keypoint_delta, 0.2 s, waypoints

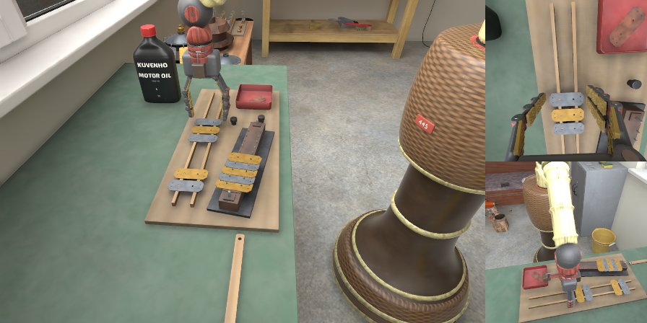R -112 453 758, 1 100 0, 99 -1 -11, 89. Camera 504, -1 65 76, 100 2 0

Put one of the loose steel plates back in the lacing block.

R500500498
